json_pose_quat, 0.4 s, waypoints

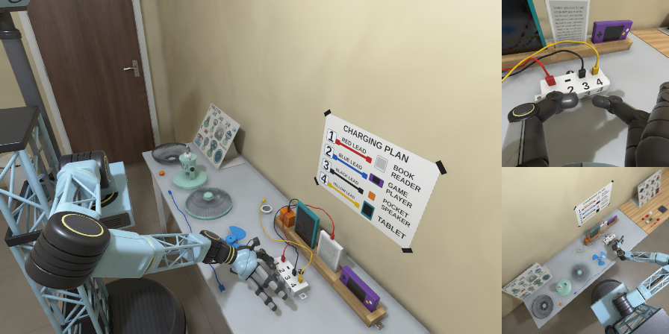R 601 -393 63, 81 -29 -51, -32 -95 4, 21, tips 0 -24 158, 30 125 157, 0 21 160, -30 125 157. Base. Camera 206 -1011 940, 36 78 -52, 91 -41 2
{"arm": {"position": [0.601, -0.393, 0.063], "rotation": [0.097, 0.860, -0.131, 0.483], "gripper": 0.021, "thumb": [0.000, -0.024, 0.158], "index": [0.030, 0.125, 0.157], "middle": [0.000, 0.021, 0.160], "ring": [-0.030, 0.125, 0.157]}, "base": [0.000, 0.000, 0.000]}

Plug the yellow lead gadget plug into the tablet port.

{"arm": {"position": [0.599, -0.392, 0.063], "rotation": [0.096, 0.860, -0.131, 0.483], "index": [0.030, 0.124, 0.157]}}
